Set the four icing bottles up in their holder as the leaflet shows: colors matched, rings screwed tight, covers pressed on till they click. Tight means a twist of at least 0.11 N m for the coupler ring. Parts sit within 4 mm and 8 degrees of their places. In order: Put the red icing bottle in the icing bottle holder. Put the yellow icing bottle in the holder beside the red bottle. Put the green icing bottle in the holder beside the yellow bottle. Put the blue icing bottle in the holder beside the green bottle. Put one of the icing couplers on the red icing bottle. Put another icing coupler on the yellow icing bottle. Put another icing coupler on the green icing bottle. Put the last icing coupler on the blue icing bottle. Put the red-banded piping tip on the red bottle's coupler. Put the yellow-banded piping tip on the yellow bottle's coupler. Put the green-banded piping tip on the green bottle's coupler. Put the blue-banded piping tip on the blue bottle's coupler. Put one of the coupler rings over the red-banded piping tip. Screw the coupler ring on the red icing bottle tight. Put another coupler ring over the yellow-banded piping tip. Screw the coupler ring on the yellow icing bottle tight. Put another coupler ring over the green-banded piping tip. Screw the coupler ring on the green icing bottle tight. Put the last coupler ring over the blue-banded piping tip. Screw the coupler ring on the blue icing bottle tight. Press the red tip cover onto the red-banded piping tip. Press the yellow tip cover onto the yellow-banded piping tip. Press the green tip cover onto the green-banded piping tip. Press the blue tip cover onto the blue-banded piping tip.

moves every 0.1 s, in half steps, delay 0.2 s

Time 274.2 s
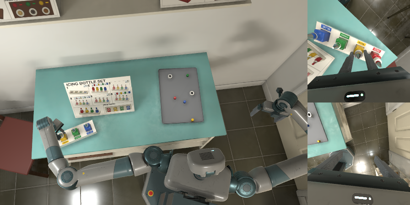C568 R674832362500600500596500472128e725791300 L363886350500600500452500413041e407812277

L502498499500366500500e502494499
L500498497500404500500
hold
hold
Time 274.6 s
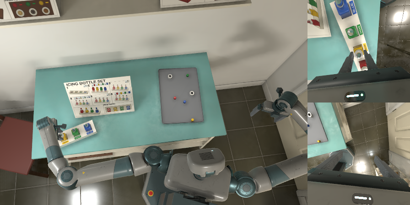C568 R674832362500600500596500472128e725792300 L363886350500600500530500404041e407811277

L500496497500496500485
hold
hold
hold
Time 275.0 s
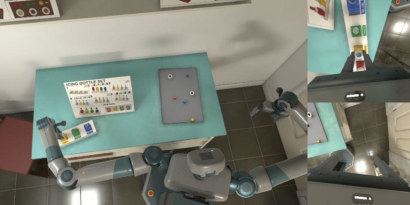C568 R674832362500600500596500472128e725792300 L363886350501600500543500410031e407811277

L502498499500508500493
L502498499500548500504e500506500
L502498499501592502500
L502498499501624502500e499512498
L503498498500636500500
